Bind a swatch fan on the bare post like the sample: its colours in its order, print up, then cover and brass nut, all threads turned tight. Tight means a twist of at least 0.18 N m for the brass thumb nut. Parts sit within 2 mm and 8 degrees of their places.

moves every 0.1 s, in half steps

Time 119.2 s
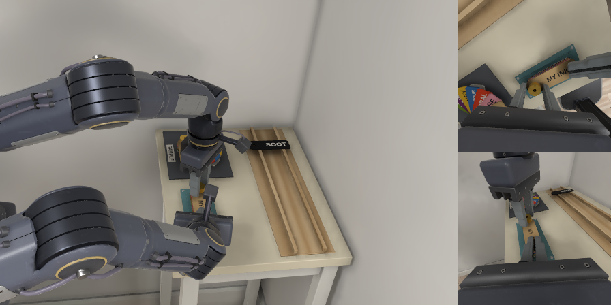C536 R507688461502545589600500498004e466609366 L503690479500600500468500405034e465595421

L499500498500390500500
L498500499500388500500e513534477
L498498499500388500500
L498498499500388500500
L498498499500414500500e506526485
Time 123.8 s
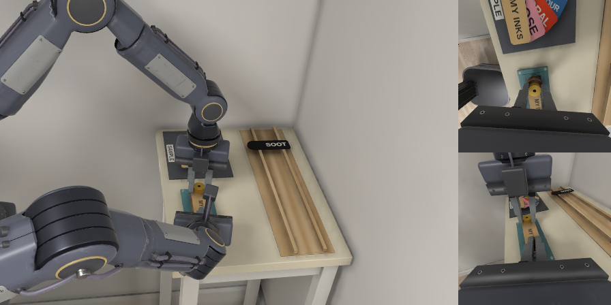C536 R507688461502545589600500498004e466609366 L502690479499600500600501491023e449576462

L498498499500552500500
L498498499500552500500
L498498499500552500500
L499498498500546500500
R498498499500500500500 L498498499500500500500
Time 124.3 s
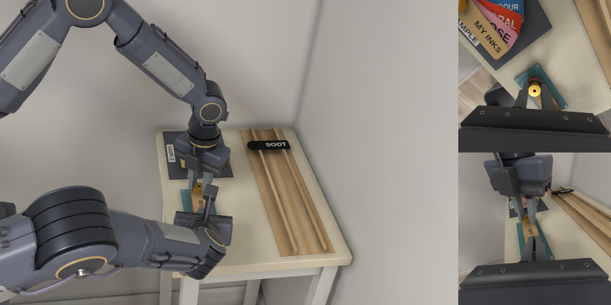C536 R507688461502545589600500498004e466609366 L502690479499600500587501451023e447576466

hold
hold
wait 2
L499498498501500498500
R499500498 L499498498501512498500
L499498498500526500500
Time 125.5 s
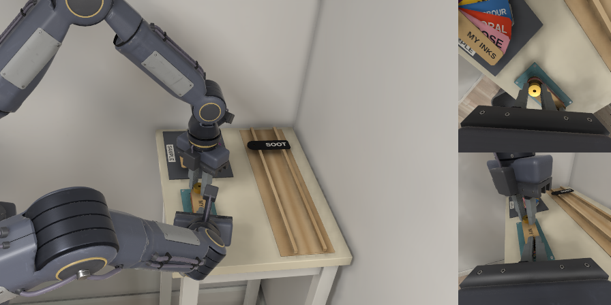C536 R507688461502544590600500498004e466609365 L503690479500600500579500439023e447577468

hold
hold
hold
R498478487500500500540 L498498499500502500537
R497454472500500500540
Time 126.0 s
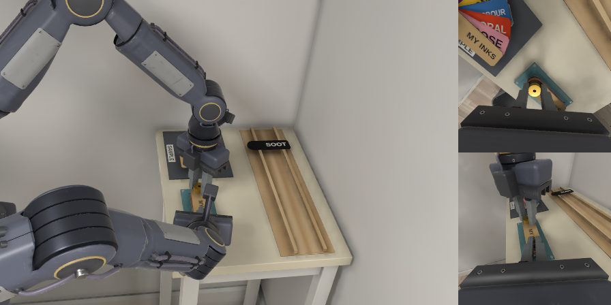C536 R507685459502544590600500498004e466608365 L503690479499600500578500438023e447577468

R499438452500500500540
R498440435500500500540
R499444425500500500540
R498452420500500500536 L497494497
R497460424 L495470496
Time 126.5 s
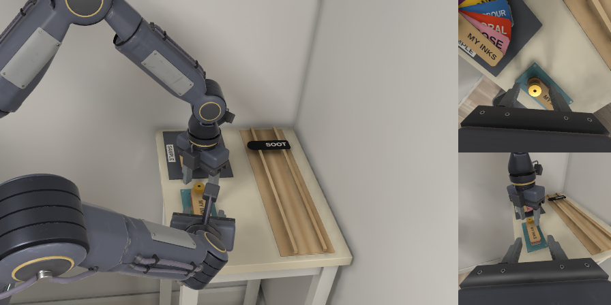C536 R506671441502545589600500497059e461594352 L502689480499600500578500437060e447577468

R496466432 L491446495502500499500
R496472447 L487434494505500491500
R498480462 L483436493507500483500
R497488480 L481440493509500476500
L482446491510500472500
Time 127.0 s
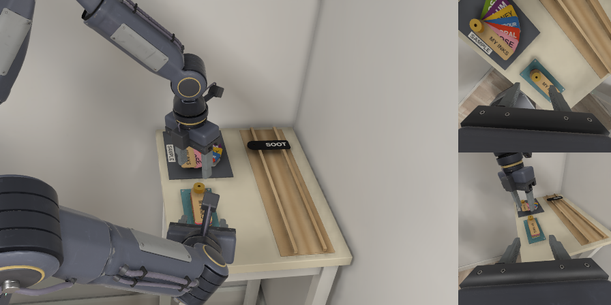C536 R506666431502544590600500498059e458587343 L499673478514599506577493437060e432566467

L481452493510500472500
L483460493509500476500
L487470494507500481500
L490480493504500487500
L493488496
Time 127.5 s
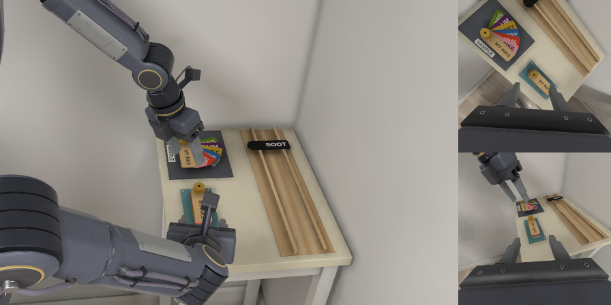C536 R506666431502544590600500498059e458587343 L496665477532594511575482436060e416560466

hold
hold
hold
hold
hold
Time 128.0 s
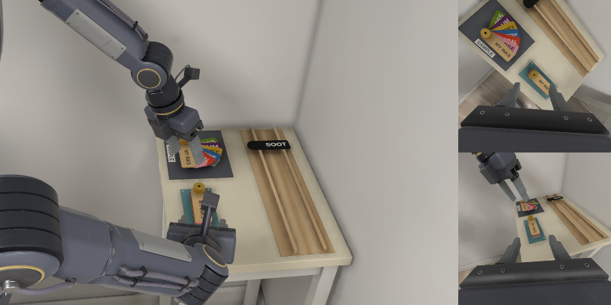C536 R506666431502545590600500498059e458587343 L495665477532594511575482436060e416560466

hold
L499498498
hold
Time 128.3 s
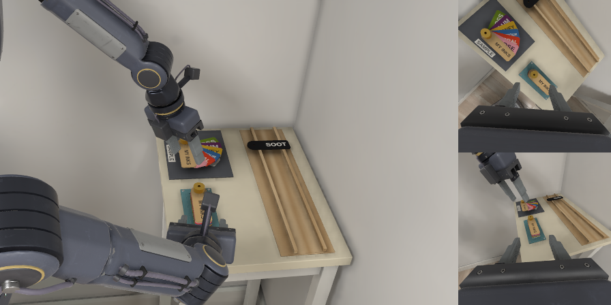C536 R506666431502545590600500498059e458587343 L496665477532594511575482436060e416560466

hold
hold
hold
hold
hold
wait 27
done
